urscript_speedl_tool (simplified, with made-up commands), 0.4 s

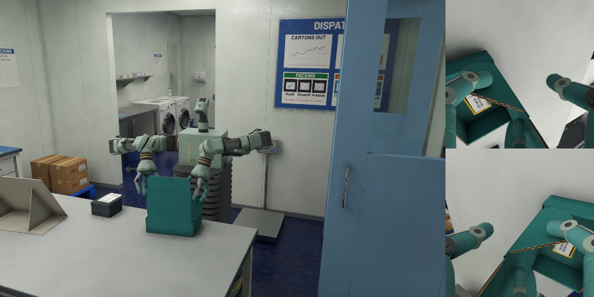R -349 609 1455, 10 87 -48, 58 34 74, 75, tips 0 -45 147, 41 21 147, -39 22 147. L -126 609 1404, -29 87 -39, 20 -34 -92, 75, tips 0 45 147, 42 -22 147, -38 -23 147. Base. Camera 1619, 0 26 97, 100 -1 0

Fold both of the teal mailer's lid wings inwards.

right: speedl(in_tool([-0.032, 0.045, -0.008, 0.38, 0.04, 0.22]), a=5)
right: rq_move(123)
right: set_thumb([0.000, 0.000, 0.000])
right: set_index([-0.005, 0.004, -0.001])
right: set_middle([0.000, 0.000, 0.000])
left: speedl(in_tool([-0.031, -0.047, -0.009, -0.39, 0.04, -0.22]), a=5)
left: rq_move(124)
left: set_thumb([0.000, 0.000, 0.000])
left: set_index([-0.006, -0.003, -0.001])
left: set_middle([-0.002, 0.002, -0.002])
set_base([0.000, 0.000, 0.000])
